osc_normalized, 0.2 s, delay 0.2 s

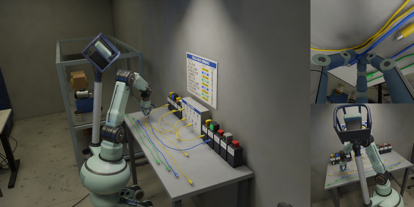R 357 323 62, 5 25 -97, -100 -6 -7, 5, tips 0 -21 146, 3 1 146, -6 3 148. Base. Camera -449 -1506 937, 41 84 -37, 88 -46 -7

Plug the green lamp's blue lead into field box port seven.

[0.042, -0.185, 0.099, -0.003, 0.015, -0.228, 0.59, 0.000, 0.023, -0.024, -0.028, -0.011, -0.046, 0.026, -0.017, -0.047, 0.000, 0.000, 0.000]
